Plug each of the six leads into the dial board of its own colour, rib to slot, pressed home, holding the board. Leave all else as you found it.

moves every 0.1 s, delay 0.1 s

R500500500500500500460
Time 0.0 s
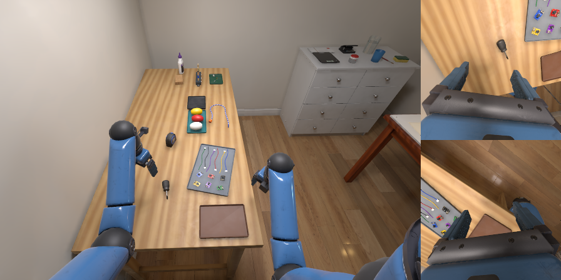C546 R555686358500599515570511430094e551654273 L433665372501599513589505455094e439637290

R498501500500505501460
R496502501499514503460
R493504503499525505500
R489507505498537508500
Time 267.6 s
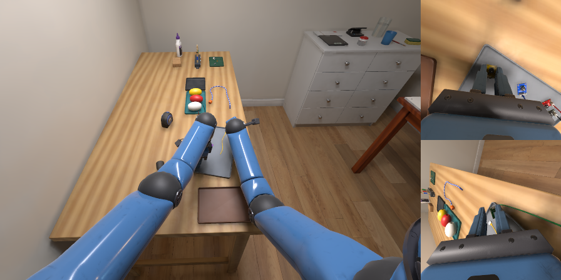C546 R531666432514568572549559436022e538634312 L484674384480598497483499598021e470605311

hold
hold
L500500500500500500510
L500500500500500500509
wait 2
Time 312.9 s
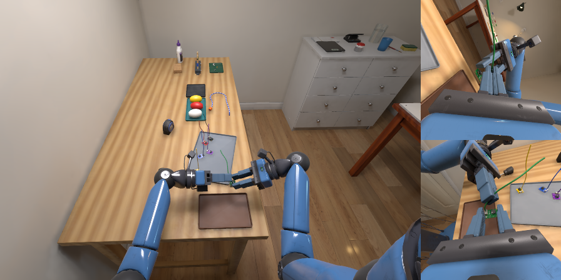C546 R521662354412547498498501600028e556652279 L519656355598516512520418446004e449649269

L501498498515502507500
L501498498515502508500
L502498497515502508500
L502498497515502508500
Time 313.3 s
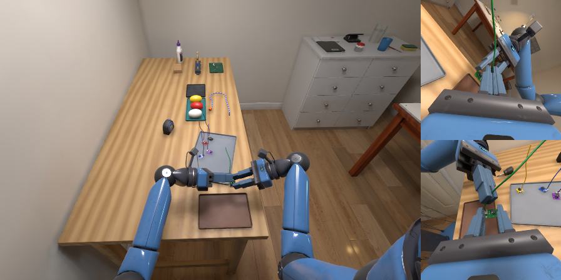C546 R521662354412547498498501600028e556652279 L519655354596524514526436428004e450649268

L501498498515502509500
L501498498514502509500
L501498498514502509500
L501498497514501510500
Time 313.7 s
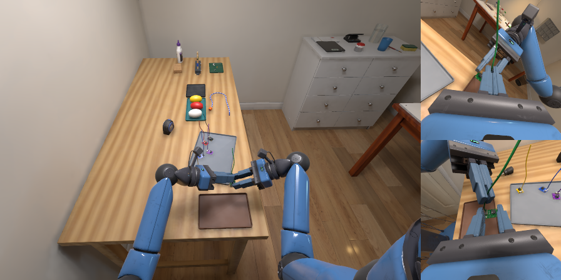C546 R521662354412547498498501600028e556652279 L520654353593533517531458415004e450650266

L501499497514501510500
L502499498514501510500
L502499497514501510500
L501499497514500510500
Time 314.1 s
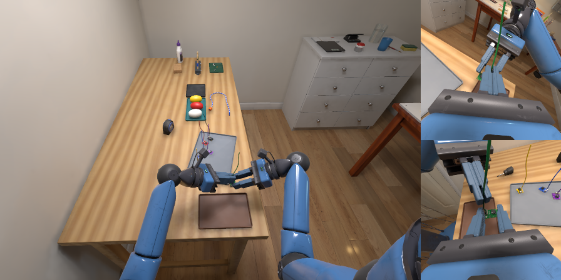C546 R521662354412547498498501600028e556652279 L520653352587542524534483408004e451651264

L501499497515500509500
L501499497515500508500
L501499497515500508500
L502499497515500508500
